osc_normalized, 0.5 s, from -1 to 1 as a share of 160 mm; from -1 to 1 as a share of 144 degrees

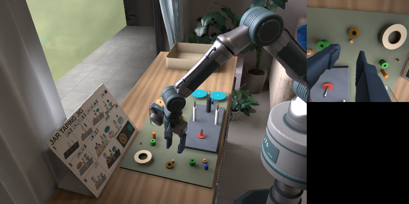R 632 62 91, 8 -7 -99, 81 -58 10, 40. Base. Camera 677 841 856, 1 -82 -57, -100 4 -8

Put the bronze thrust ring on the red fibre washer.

[0.125, 0.170, -0.291, -0.002, -0.004, -0.026, 0.12, 0.000, 0.000, 0.000]
